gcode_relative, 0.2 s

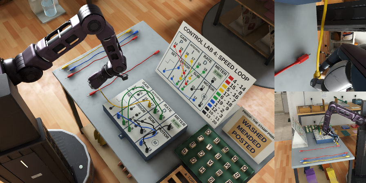R 79 -395 55, 60 26 -76, -50 86 -10, 2, tips 13 30 104, 13 51 106, 6 38 53, -8 35 48, -18 34 44. Base. Camera -690 -292 1170, 49 -21 -85, -39 -92 1

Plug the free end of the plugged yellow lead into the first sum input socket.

G91 G1 X-23.2 Y-11.4 Z33.1 A-6.0 B7.7 C-1.6 S0.0
M100 (ring) 0.8 0.5 1.1
M100 (little) -0.3 -0.1 1.1
